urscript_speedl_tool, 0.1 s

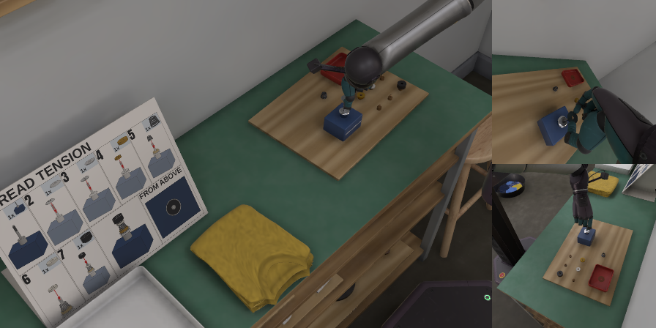R 242 1079 1121, 0 100 0, 16 0 99, 10, tips 18 29 107, 18 63 109, 7 45 63, -10 42 56, -22 42 51. Base. Camera 1186, 0 76 65, 100 0 0

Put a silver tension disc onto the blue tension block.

speedl(in_tool([0.001, 0.001, 0.055, 0.00, 0.00, 0.00]), a=5)
rq_move(255)
set_thumb([0.000, 0.000, 0.000])
set_index([0.000, 0.000, 0.000])
set_middle([0.000, 0.000, 0.000])
set_ring([0.000, 0.000, 0.000])
set_little([0.000, 0.000, 0.000])
set_base([0.000, 0.000, 0.00])
